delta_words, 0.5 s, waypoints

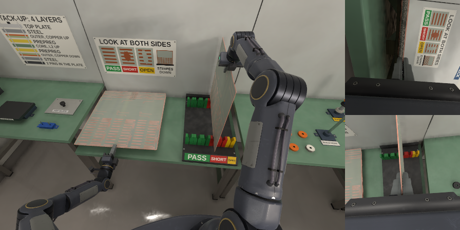R 270 462 736, 5 86 51, 100 0 -10, 2. L -346 868 544, 7 1 100, 0 -100 1, 1. Base. Head -14 47. Camera 924, 0 73 68, 100 0 0

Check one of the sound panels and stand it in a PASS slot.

R down 35 near 1 tipaway 0 close 2 L left 1 up 1 near 14 tipaway 1 close 1 B500500500 E500500
